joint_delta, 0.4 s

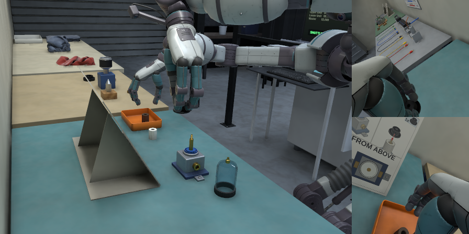R joints 117 46 -72 96 57 -77 49, 883 -205 909, 1 0 -100, 100 0 1, 49, tips 21 23 153, 34 93 154, 9 93 155. L joints 163 31 -129 73 97 -109 129, 846 369 1082, 0 0 -100, 24 -97 0, 16, tips 21 -40 153, 33 -74 154, 8 -78 153. Torso joints 283. Camera 966 1044 1293, -15 -93 -34, -99 15 4

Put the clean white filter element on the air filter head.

R517416480513471448583500t500500500i500500500m500500500 L502500500500500499500485t501489497i499506498m500505498 T498
